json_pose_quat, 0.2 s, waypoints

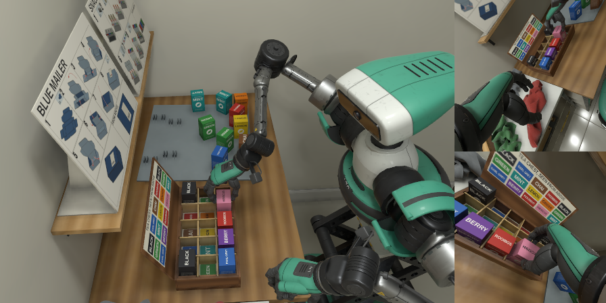R 477 -91 121, -1 0 -100, 99 -11 -1, 39, tips 15 20 125, 24 74 125, 6 74 125, -10 43 56, -22 41 51. L 376 297 243, 0 0 -100, -77 64 0, 60, tips 15 -9 125, 24 -84 126, 6 -84 125, -10 -40 66, -21 -39 59. Base. Camera 571 683 1026, -10 -73 -68, -99 14 -1
{"right": {"position": [0.477, -0.091, 0.121], "rotation": [0.004, -0.744, -0.668, 0.002], "gripper": 0.039, "thumb": [0.015, 0.020, 0.125], "index": [0.024, 0.074, 0.125], "middle": [0.006, 0.074, 0.125], "ring": [-0.010, 0.043, 0.056], "little": [-0.022, 0.041, 0.051]}, "left": {"position": [0.376, 0.297, 0.243], "rotation": [0.000, -0.423, 0.906, 0.001], "gripper": 0.060, "thumb": [0.015, -0.009, 0.125], "index": [0.024, -0.084, 0.126], "middle": [0.006, -0.084, 0.125], "ring": [-0.010, -0.040, 0.066], "little": [-0.021, -0.039, 0.059]}, "base": [0.000, 0.000, 0.000]}

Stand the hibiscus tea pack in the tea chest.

{"right": {"position": [0.478, -0.090, 0.102], "rotation": [0.003, -0.745, -0.668, 0.001], "gripper": 0.024, "thumb": [0.016, 0.031, 0.122], "index": [0.024, 0.069, 0.125], "middle": [0.007, 0.069, 0.123], "ring": [-0.010, 0.043, 0.055], "little": [-0.021, 0.041, 0.051]}, "left": {"middle": [0.006, -0.083, 0.125], "ring": [-0.010, -0.040, 0.065]}}
